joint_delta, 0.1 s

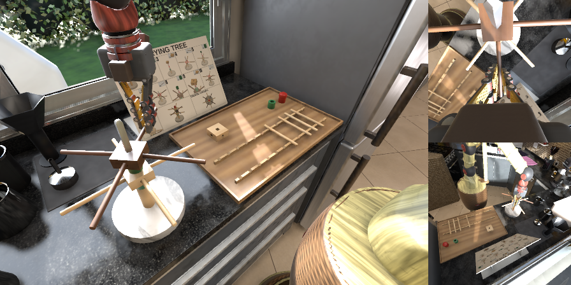R joints -29 15 20 84 0 61 -109, 562 293 224, 0 -1 -100, 67 74 0, 9. Torso joints 258. Camera 115 404 536, 61 -43 -67, -58 -81 -1

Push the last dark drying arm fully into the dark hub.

R496498500501500500503491
